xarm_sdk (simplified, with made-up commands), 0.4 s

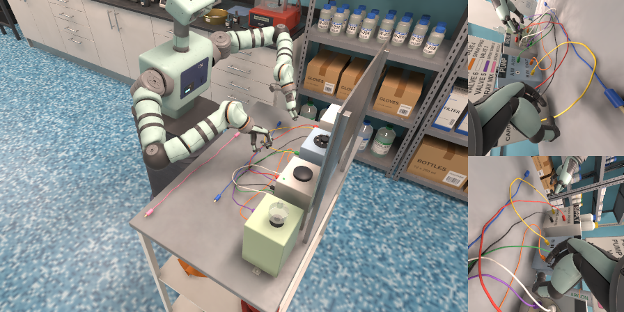R 537 -139 113, 45 -23 -86, 46 89 1, 13, tips 14 21 90, 14 57 92, 5 36 62. L 530 173 76, 41 24 -88, -48 88 2, 13, tips 14 -21 90, 14 -57 91, 5 -37 62. Base. Camera 888 -904 864, -39 62 -68, 84 55 1
right.set_servo_cartesian([537.3, -138.9, 112.7, 179.5, 30.6, 152.4])
right.set_gripper_position(135)
right.move_thumb(13.9, 21.2, 90.4)
right.move_index(14.4, 57.0, 91.6)
right.move_middle(5.4, 36.3, 62.4)
left.set_servo_cartesian([530.2, 173.1, 76.2, 179.0, 28.1, -151.8])
left.set_gripper_position(137)
left.move_thumb(14.3, -21.4, 90.3)
left.move_index(14.4, -57.2, 91.3)
left.move_middle(4.8, -36.8, 62.0)
base.move(0.0, 0.0, 0.0)

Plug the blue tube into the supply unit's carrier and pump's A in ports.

right.set_servo_cartesian([513.6, -203.2, 97.2, 179.7, 30.3, 136.0])
right.move_thumb(14.3, 21.1, 90.4)
right.move_index(14.3, 56.3, 91.6)
right.move_middle(5.4, 36.5, 62.0)
left.set_servo_cartesian([504.0, 174.4, 74.2, 179.1, 28.5, -134.2])
left.set_gripper_position(144)
left.move_thumb(14.4, -21.3, 90.3)
left.move_index(14.4, -57.4, 91.1)
left.move_middle(4.7, -36.9, 62.1)
base.move(0.2, 0.0, 0.0)
